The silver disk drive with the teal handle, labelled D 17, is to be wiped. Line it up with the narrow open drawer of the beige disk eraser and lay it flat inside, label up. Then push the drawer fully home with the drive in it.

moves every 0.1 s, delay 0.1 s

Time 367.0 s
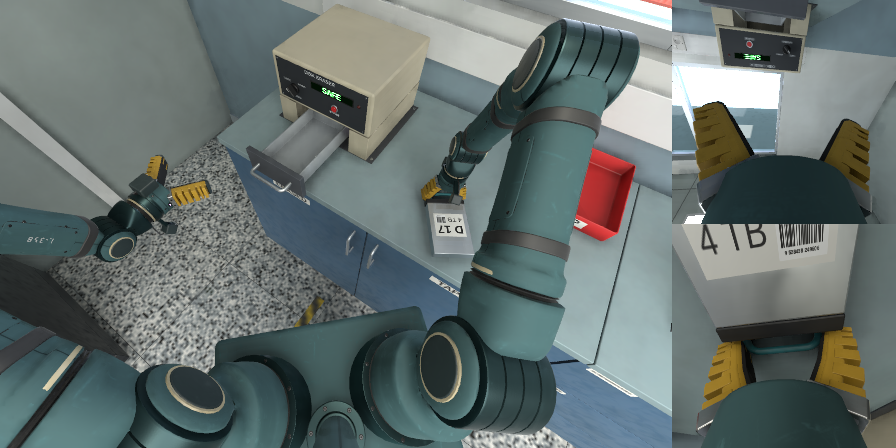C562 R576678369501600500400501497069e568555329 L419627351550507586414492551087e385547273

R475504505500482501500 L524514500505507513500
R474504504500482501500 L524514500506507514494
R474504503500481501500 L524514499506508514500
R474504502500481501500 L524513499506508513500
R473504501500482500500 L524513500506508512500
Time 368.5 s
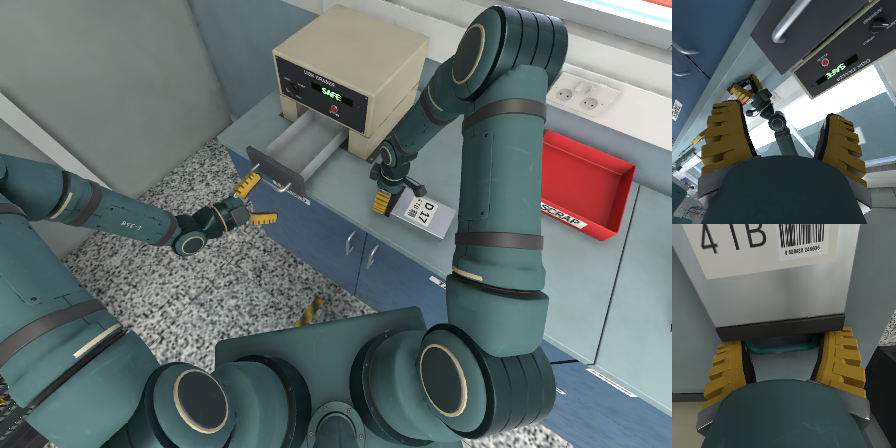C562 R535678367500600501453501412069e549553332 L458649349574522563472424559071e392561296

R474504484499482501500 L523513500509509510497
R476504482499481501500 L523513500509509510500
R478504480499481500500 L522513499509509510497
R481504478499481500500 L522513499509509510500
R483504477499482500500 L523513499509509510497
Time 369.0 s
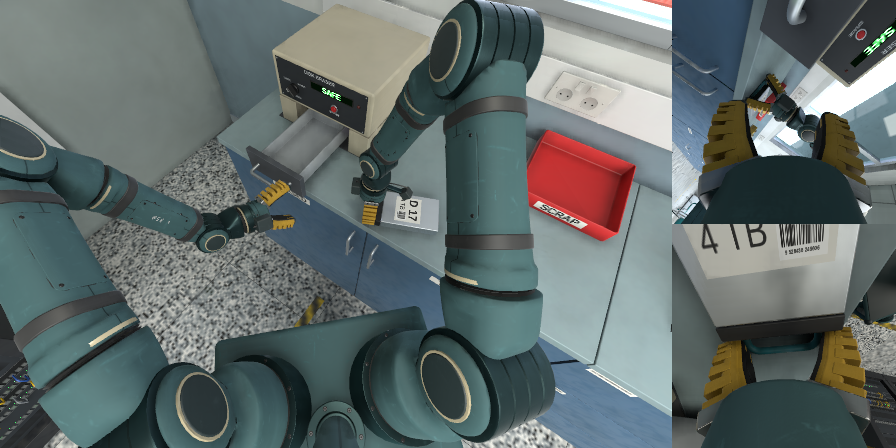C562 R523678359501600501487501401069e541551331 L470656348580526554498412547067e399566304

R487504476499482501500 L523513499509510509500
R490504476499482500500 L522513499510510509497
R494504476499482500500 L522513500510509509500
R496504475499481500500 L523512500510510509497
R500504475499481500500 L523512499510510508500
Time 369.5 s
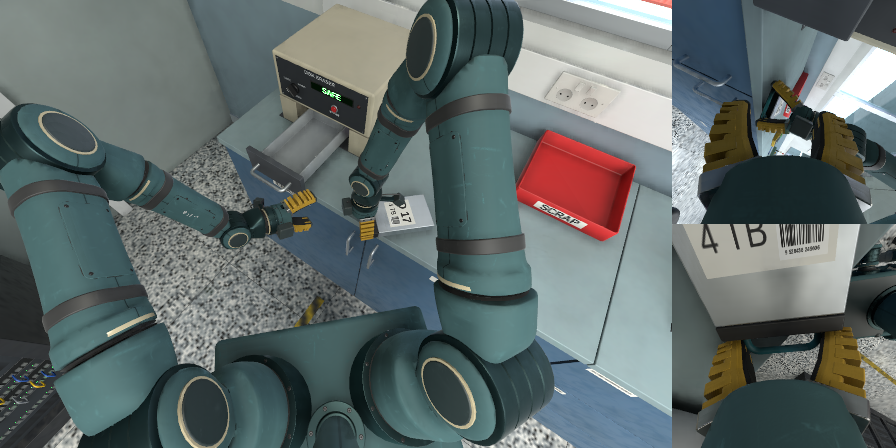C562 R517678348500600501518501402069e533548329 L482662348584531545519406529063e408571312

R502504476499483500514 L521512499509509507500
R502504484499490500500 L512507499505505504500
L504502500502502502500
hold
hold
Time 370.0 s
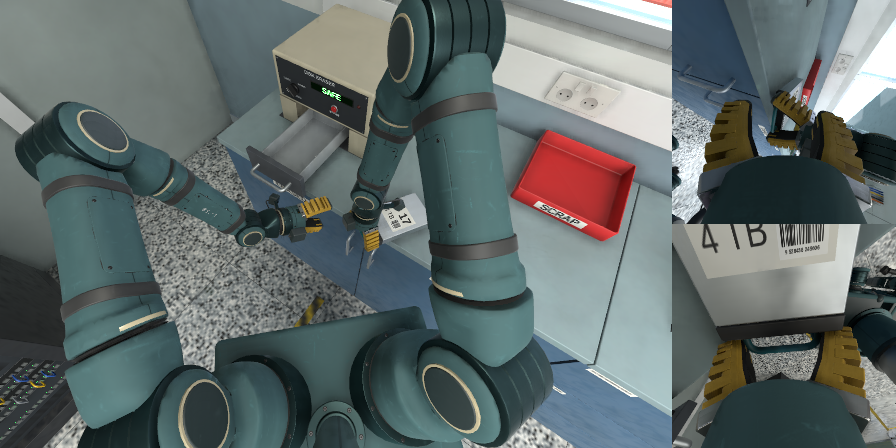C562 R517678340500600501541501409074e527546326 L490667347586534539531406514062e415574317

hold
R500499500
hold
hold
hold
R500485500500500499503
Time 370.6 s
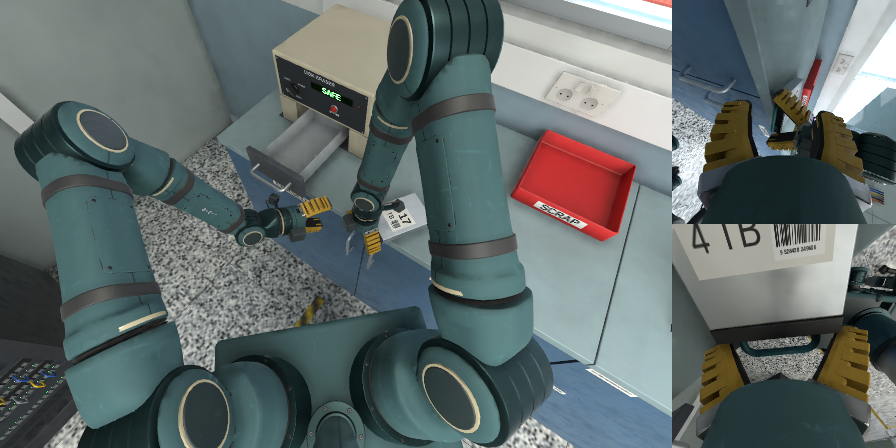C562 R518678339500600500541500409082e527546327 L490667347586534539531406514062e415574317

R500469500501500499505
R501461499503500499500
R503458499505500498500
R512456500507500496500
R523456501508500495500
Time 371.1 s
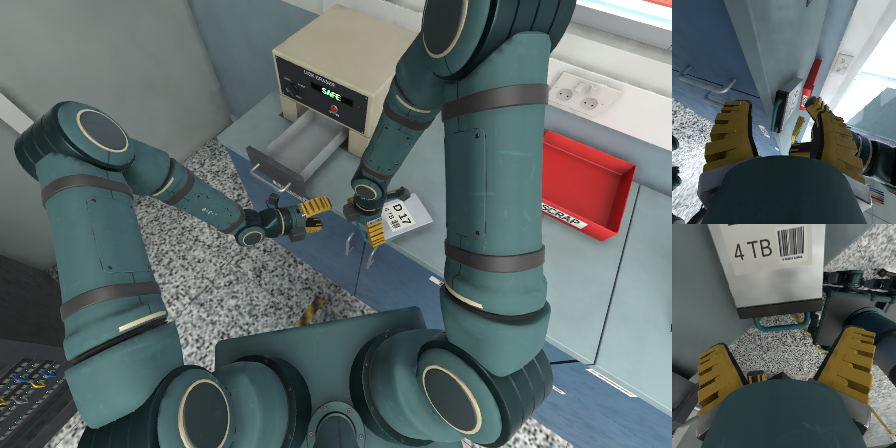C562 R518662339502600505541504409087e533533317 L490667347586534539531406514062e415574317

R532462500509500495500
R539468500509500495500 L501500499
R543473501509500495500 L506502496
R545477501509500495500 L512503493
R539485501508500496500 L514503492500501500500
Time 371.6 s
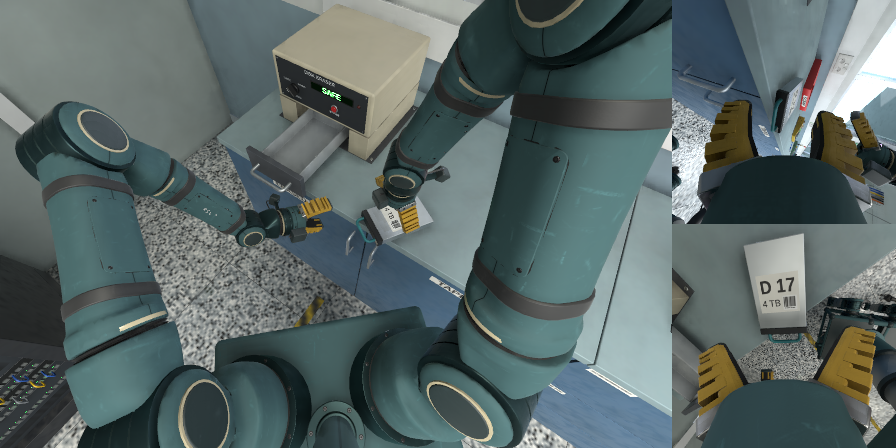C562 R537642339511597522542516410087e540517296 L491667346586534538531406514062e415574317

R530491501506500496500 L512503493
R525492501505500496500 L510503494
R528492500505500496500 L512502493
R541491501508501496500 L520503489500501500500
R548491501509500496500 L523505487
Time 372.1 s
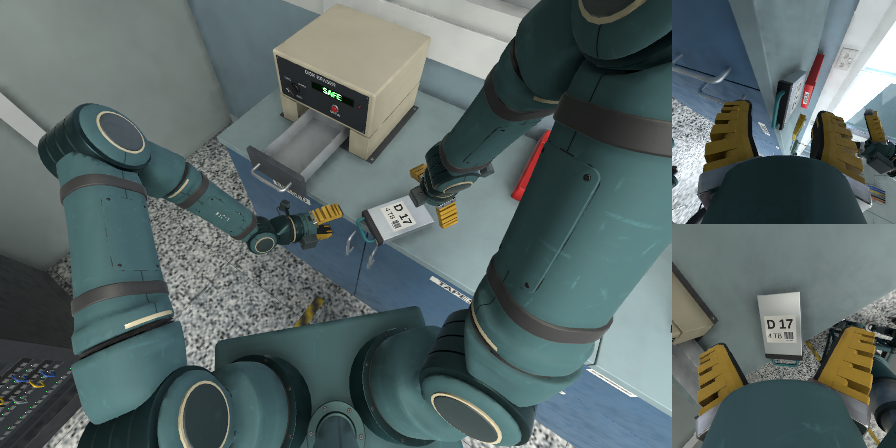C562 R555636339517593533543523413087e546513288 L498669342586534538531406514062e419576319

R550492502510500495500 L520506487500501500500
R550494501510500495500 L517505489
R545497500508500495500 L511502494
R536498500507500496500 L505501497
R518499501 L501500499
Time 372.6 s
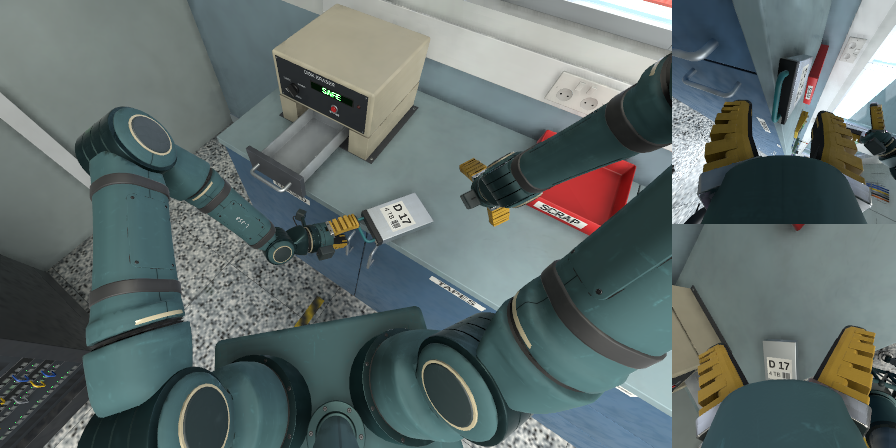C562 R581632340525584548545534417087e569514280 L508671337587534536532406513062e425580323

R505500500
hold
R500500500
L502501501500500500495
L508506504
L515510507500501500491
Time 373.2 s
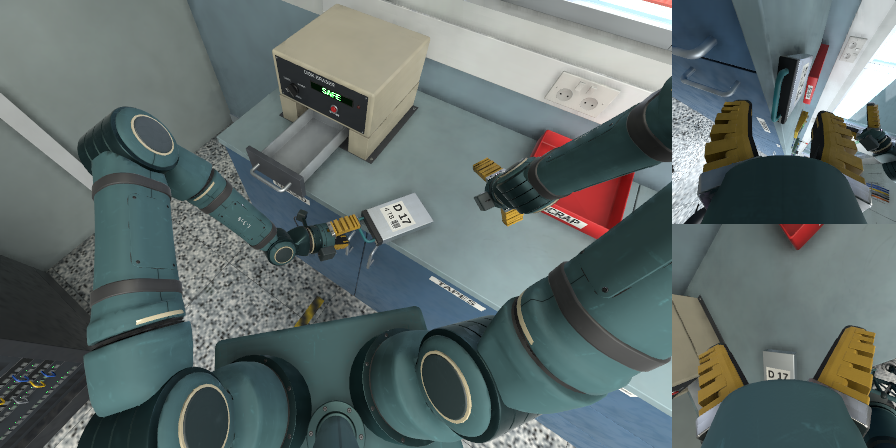C562 R586632340526582551546536419087e571515280 L509671336587534536531406513062e426581323

L517511507e511514505
L516511507500500500489
L513510505
L510507504
L506503502
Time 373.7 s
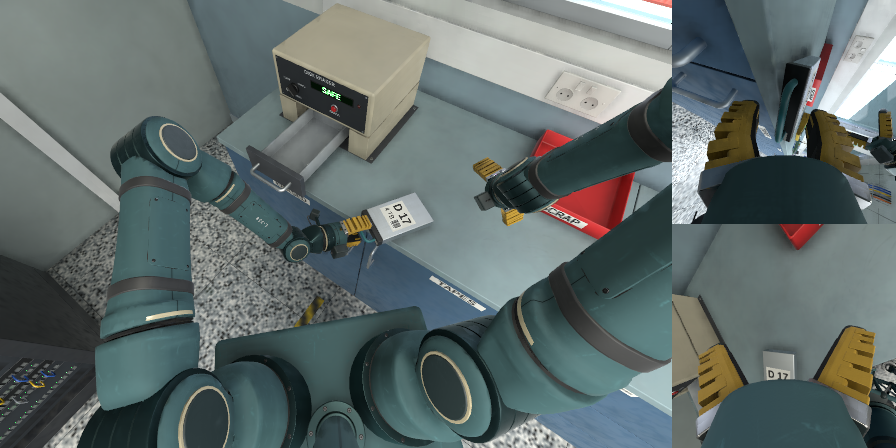C562 R586632340526582551546536419087e571515279 L517677340587534536531406513051e432587325

hold
L500500500
L500500500500500500460
L500500500500500500460
L500500500500500500460
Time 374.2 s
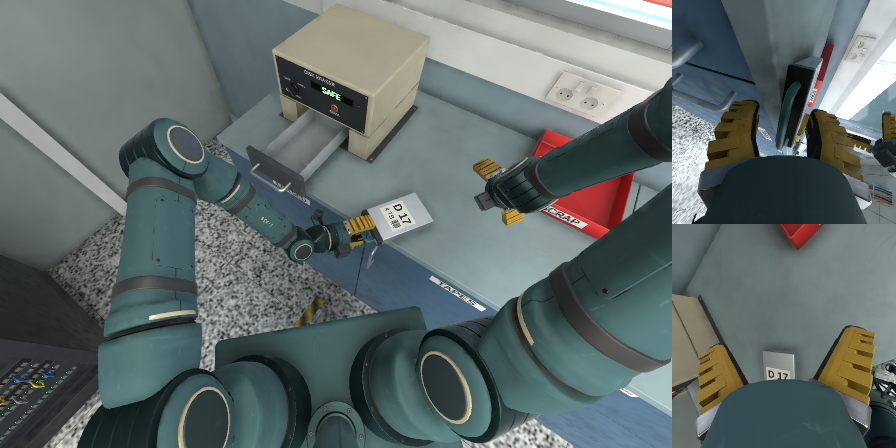C562 R586632340526582551546536419087e571515279 L518677340587534536531406513051e433588326

hold
L500500500500500500460
L499502500499500501470
hold
L499506500499500502500
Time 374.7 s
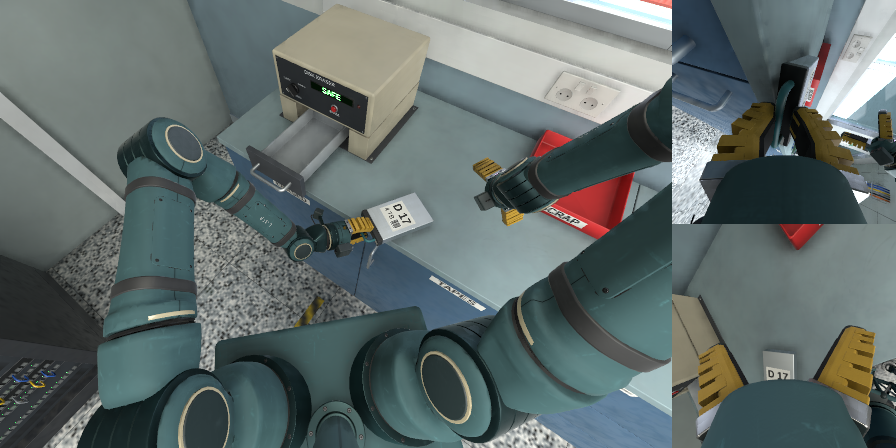C562 R586632340526582551546536419087e571515280 L519676341588532536530405512015e433588326

hold
hold
hold
hold
hold
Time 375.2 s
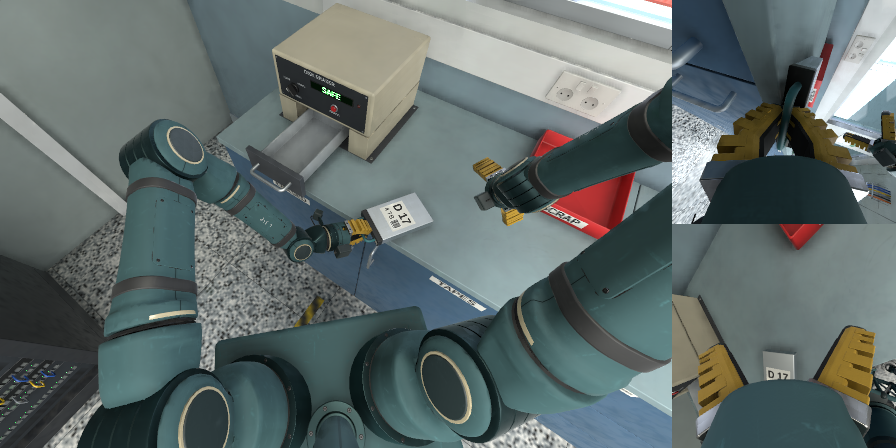C562 R586632340526582551546536419087e571515279 L518678340587533536531406513000e433588326

hold
L500488500499500503500
L501476501498500505500
L503465502498500507500
L506459502497500509500e509447489
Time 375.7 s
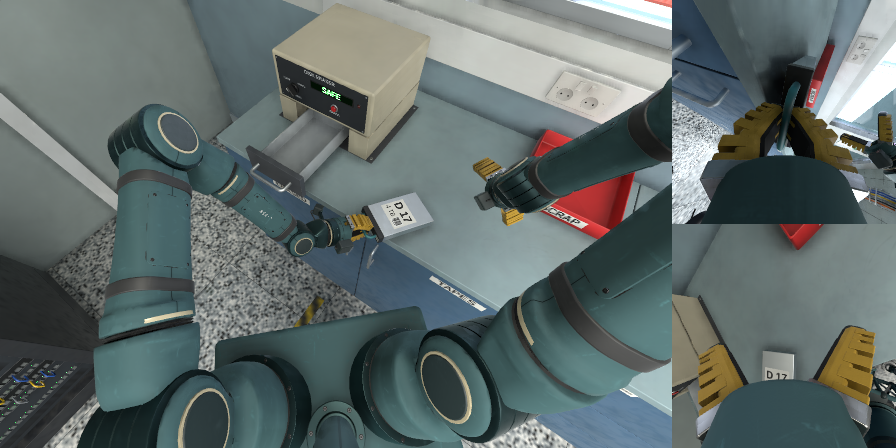C562 R586632340526582551546536419087e571515279 L519671341585539535536408515000e434581325

L512453505495500511500
L518452507494500512500
L527455510494500514500
L533459512494500514500
L529458515495499512500
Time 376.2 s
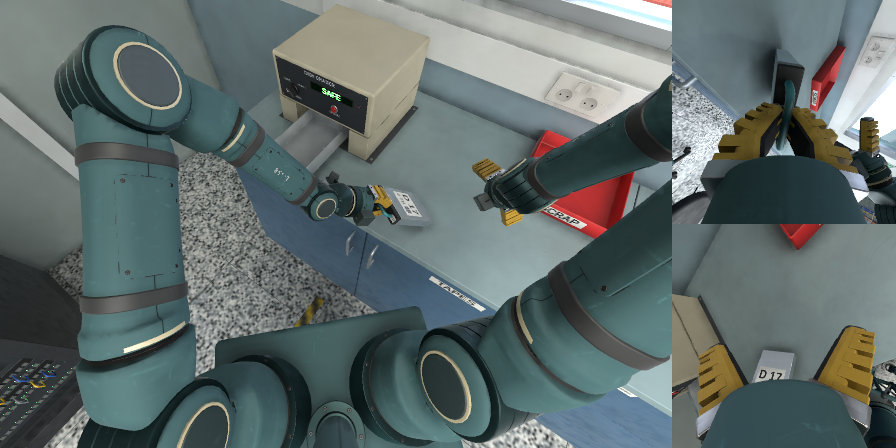C562 R586632340526582551546536419087e571515280 L529647345574560530555420523000e445551316

L516457518496498509500
L500456524498494506500
L488457531500491502500
L481461536500489500500
L475469537500488500500
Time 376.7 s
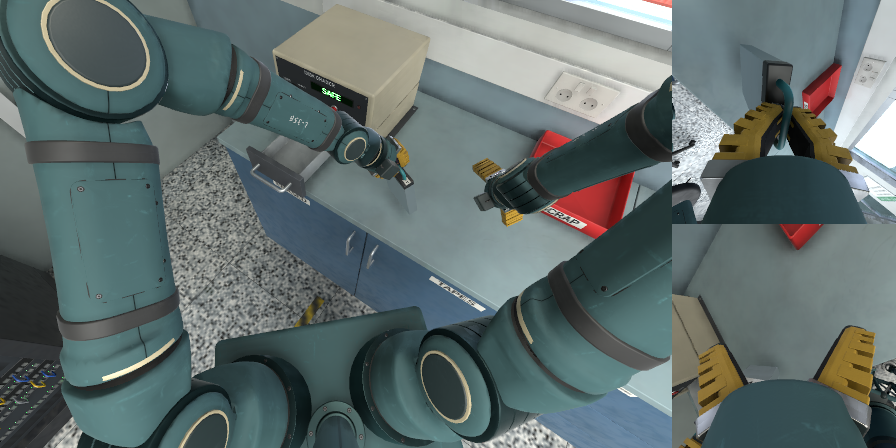C562 R586632340526582551546536419087e571515280 L533627356563571532563430532000e449537306

L468475537501488500500e481498495
L463480535502489499500
L460485533501489499500
L459487533501490499500
L458491534501491499500
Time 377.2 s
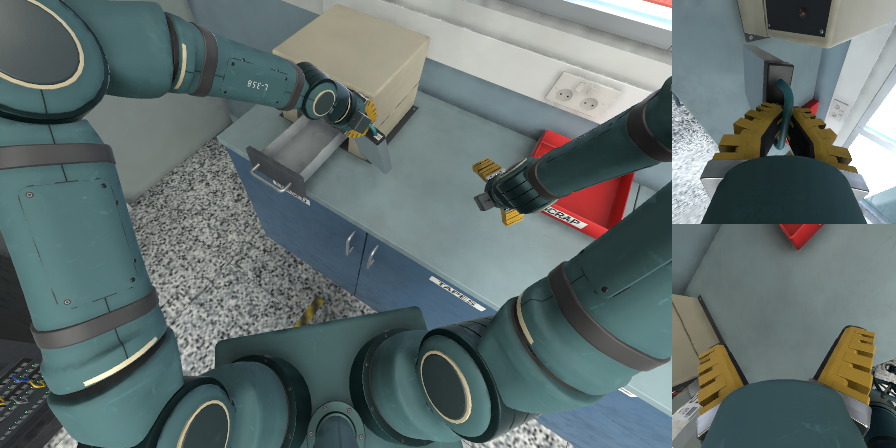C562 R586632340526582551546536419087e571515279 L513614377553571546554430547000e437536303

L457495534501491499500
L458497533501491499500
L457498533502492499500e483513504
L458499531502493499500e483515505
L459498530502494498500e481517505
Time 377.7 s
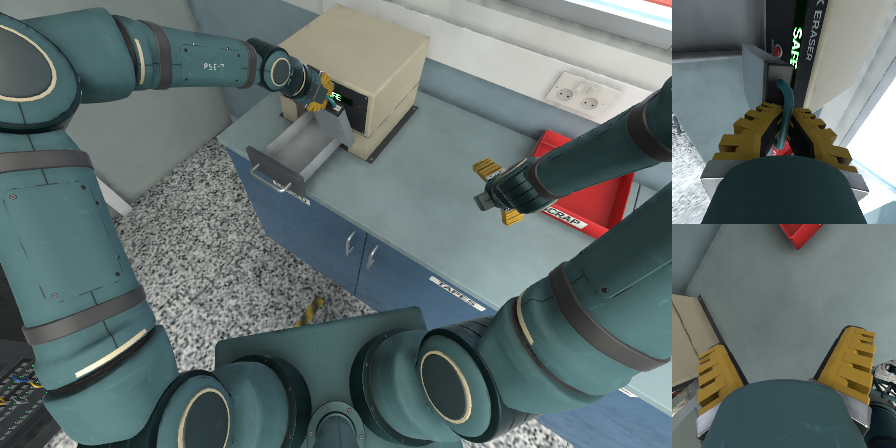C562 R586632340526582551546536419087e571515279 L490612396546571554546429554000e426542305

L462497527502495498500
L470498521502496499500
L483498512502497499500
L493498504
L499497500
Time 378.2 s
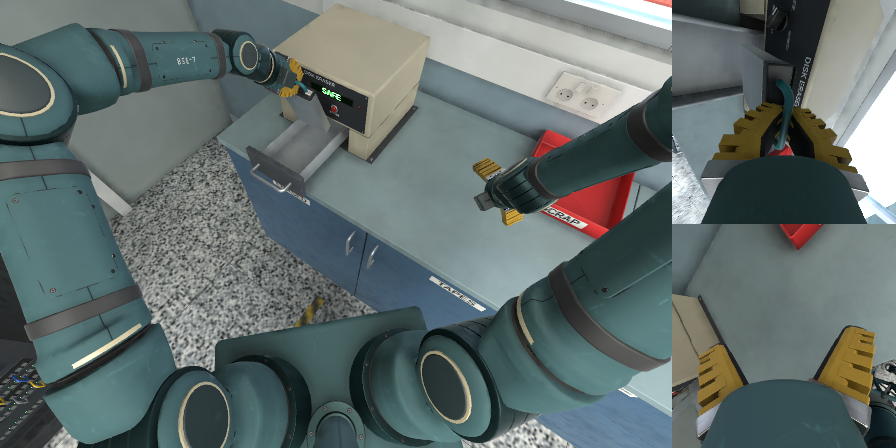C562 R586632340526582551546536419087e571515279 L474612408542569559540428556000e418550308

hold
hold
hold
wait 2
L501498498501500499500
hold
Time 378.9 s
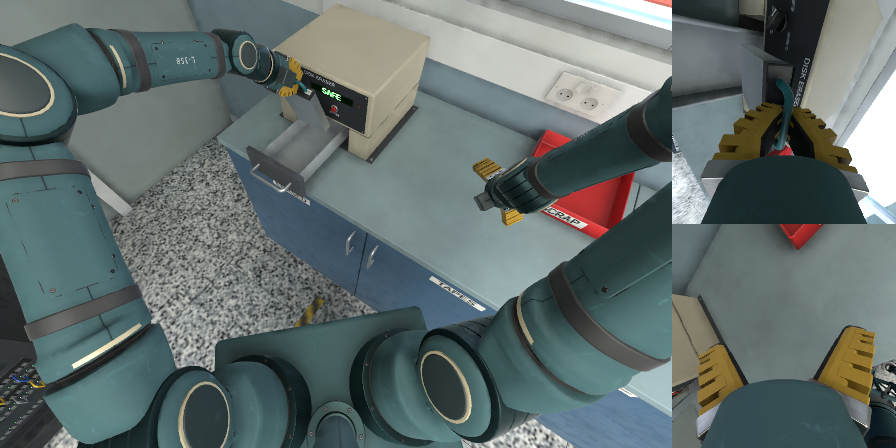C562 R586632340526582551546536419087e571515279 L474612408542569559540427556000e418550308

L500497499
hold
hold
L503513504502500499500
L506527508504500498500
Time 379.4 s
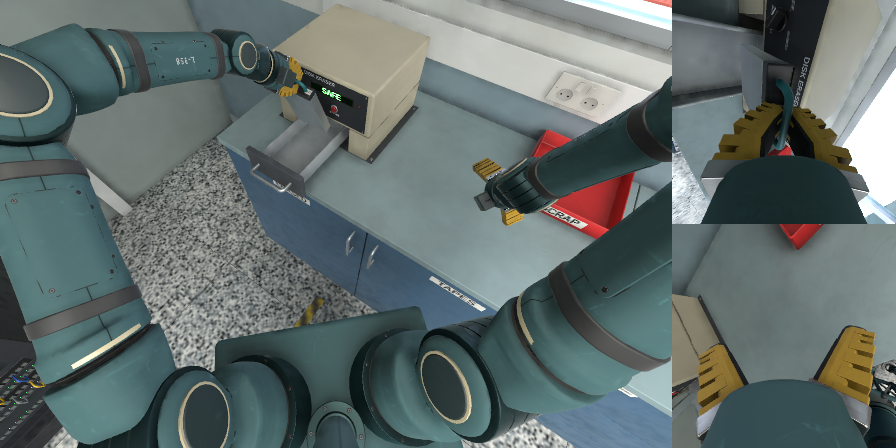C562 R586632340526582551546536419087e571515279 L474612408543569559540427556000e418550307

L507535509507500495500
L504532507510500492500
L500524501513501491500
L498515496515501490500
L496512493516500489500
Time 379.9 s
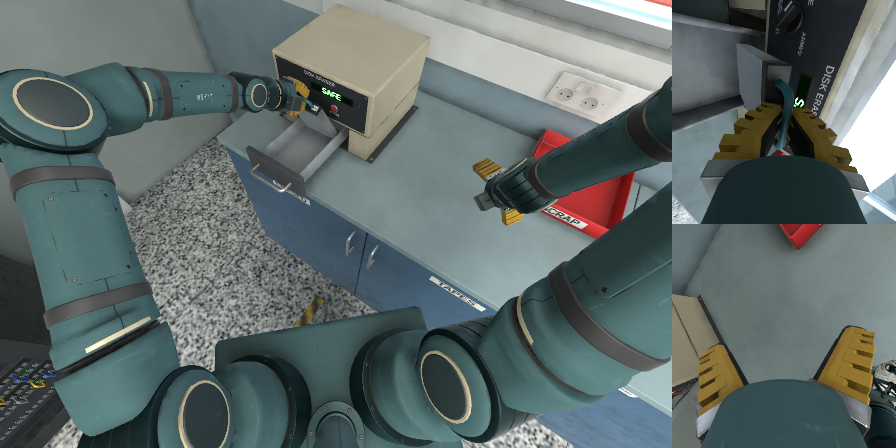C562 R586632340526582551546536419087e571515279 L477628411548556567533417545000e416562313

L495514491515500488500e475530498
L493518490514500489500e471539497
L492524489512500491500e475541497
L492527488e484531498
L493529488499501500500e492517499
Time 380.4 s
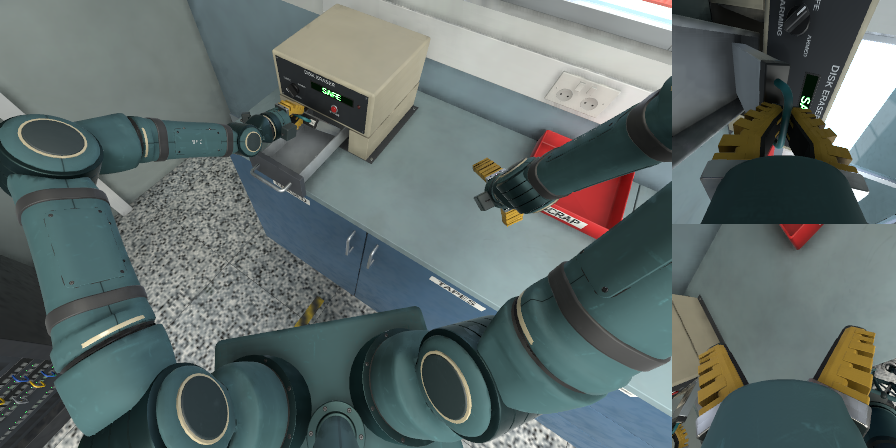C562 R586632340526582551546536419087e571515279 L473638407556527579517404522000e405577312

L495527490491500505500e502499501
L496525493485500509500
L497521496483501511500
L498515497484500511500
L498512497484500510500
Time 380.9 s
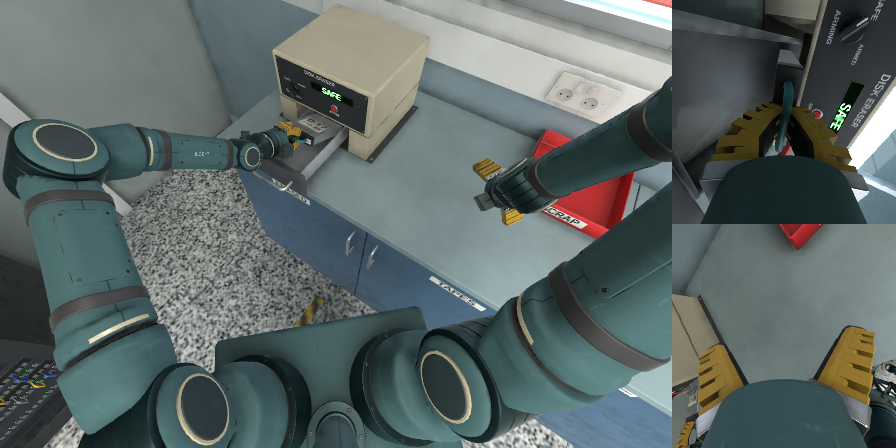C562 R586632340526582551546536419087e571515279 L470652403552545573526410536000e407577314

L498510498485500510540
L499506499491500507535
L500503499
L500501499498500501500
hold
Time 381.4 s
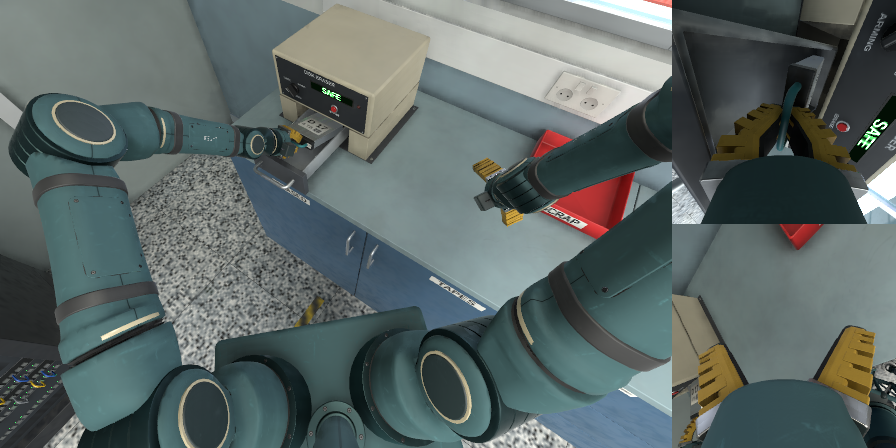C562 R586632340526582551546536419087e571515279 L469656402545563563537422551000e415570316

L500500500
hold
hold
hold
hold
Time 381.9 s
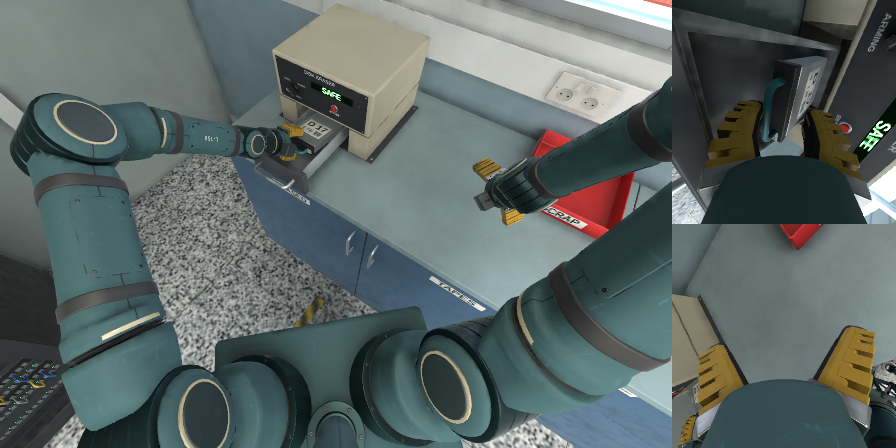C562 R586632340526582551546536419087e571515279 L469657402545564562537423552043e415570316

hold
hold
L500505500496500503500
L500510500491500506500
L501511500490500508500
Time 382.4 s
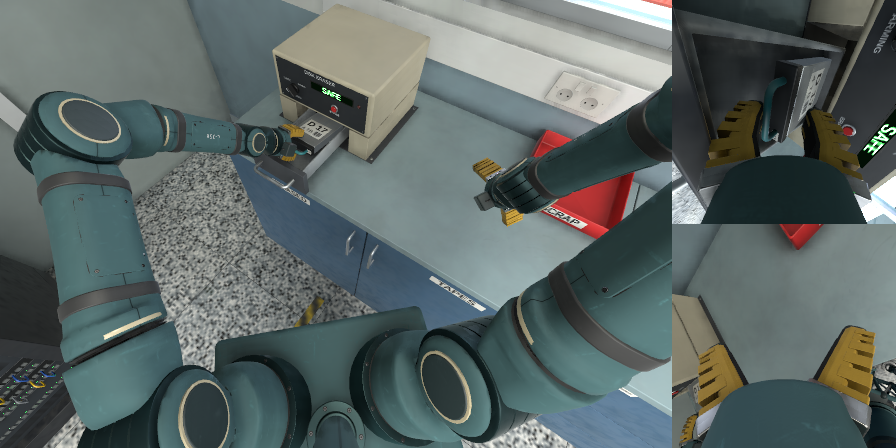C562 R586632340526582551546536419087e571515280 L469658402543568559540427555044e417570317

L501511501489500508500
L501512501489500507500
L501512500490500507513
L500511500492500506500
L501510500493500505500
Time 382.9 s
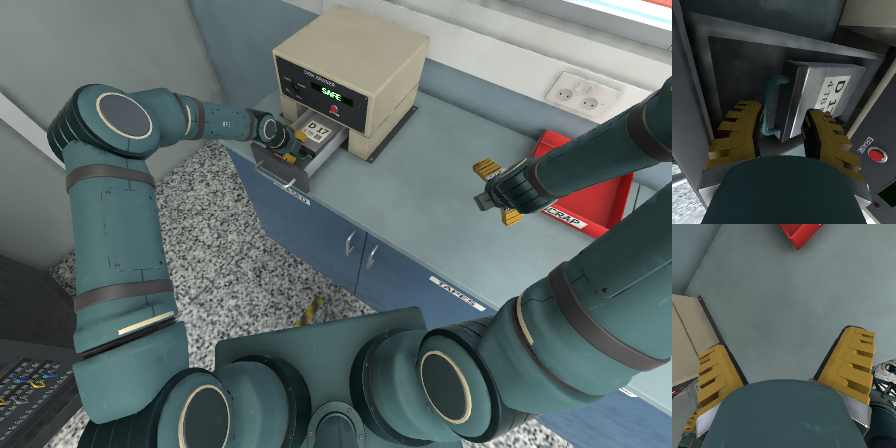C562 R586632340526582551546536419087e571515280 L470663402532584544549446568044e425570320

L500508499495500503500
hold
hold
hold
hold
hold
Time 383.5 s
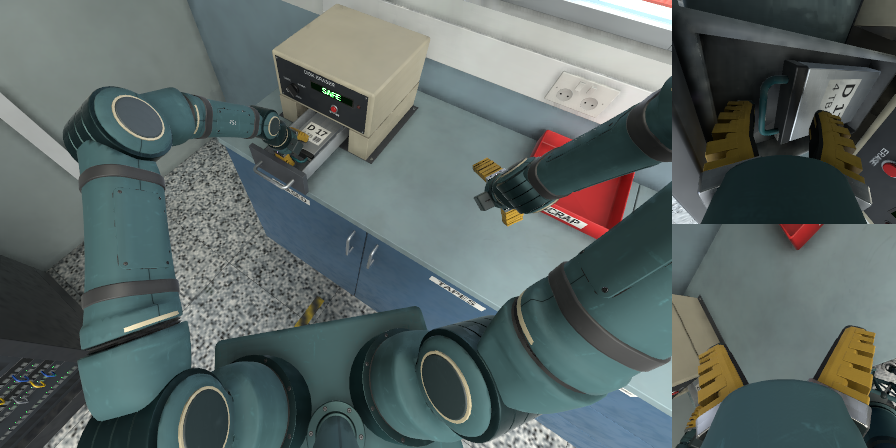C562 R586632340526582551546536419087e571515279 L470665402529588539551452571058e428572321

hold
hold
hold
L499501501
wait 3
L500486500499500501495
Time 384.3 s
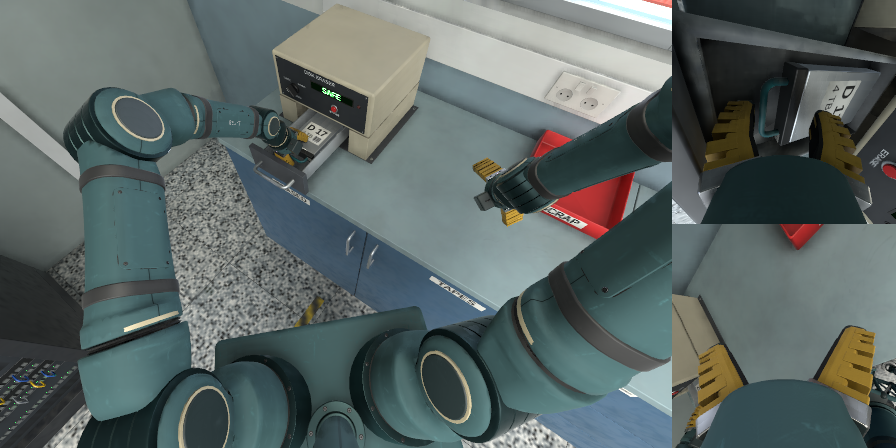C562 R586632340526582551546536419087e571515280 L470665402529587539551452571058e428572321

L500471499499500501469
L497462495503500498500
L493464489507500495460
L486472483511500492478
L482485476513500490486
